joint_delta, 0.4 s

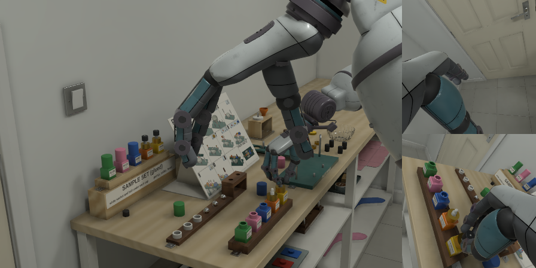R joints 78 103 -62 129 75 -36 21, 539 -459 105, 5 1 -100, 96 27 5, 10, tips 22 42 153, 34 71 154, 9 72 153. L joints 117 55 -35 99 70 -112 29, 696 399 518, 0 0 -100, -100 0 0, 119, tips 21 14 152, 30 -130 154, 6 -130 154. Torso joints 397. Base. Camera 731 994 733, 4 -95 -31, -100 -3 -3

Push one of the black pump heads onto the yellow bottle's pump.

R495494497495498500499490t504533487i497486495m499486495 L502497498497498499499500 B500500500
